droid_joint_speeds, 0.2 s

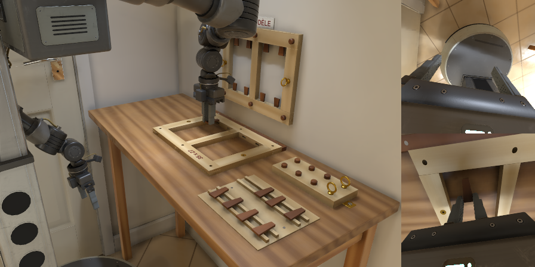R joints 73 6 -102 74 -72 -12 158, 513 -66 840, -1 -1 -100, -1 -100 1, 21. L joints -30 -4 -3 78 -4 -41 3, 140 172 540, 11 -15 -98, 0 -99 15, 110. Torso joints 832. Base. Camera -198 -891 1270, 58 71 -41, 77 -63 0

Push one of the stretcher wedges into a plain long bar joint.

[-0.02, -0.18, 0.02, -0.31, 0.02, 0.07, -0.07, 0.82, 0.00, 0.00, 0.00, 0.00, 0.01, 0.00, 0.00, 0.00, 0.000, 0.000, 0.000, 0.00]
